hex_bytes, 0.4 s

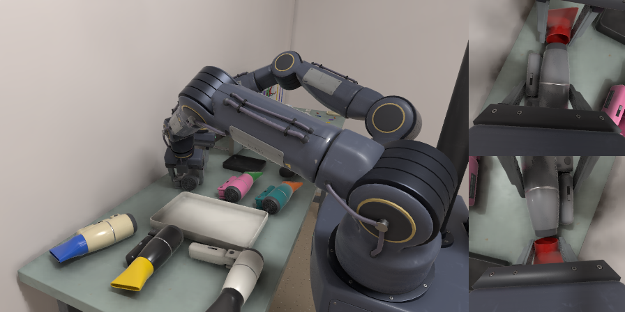R -116 451 1018, -6 98 -17, -100 -5 6, 48. L -135 455 915, 3 91 42, 100 0 -6, 82. Base. Camera 479, 2 38 93, 100 -4 0

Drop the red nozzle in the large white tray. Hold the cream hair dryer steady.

8A180E599816859809A6E7FC801769800800800110800800800
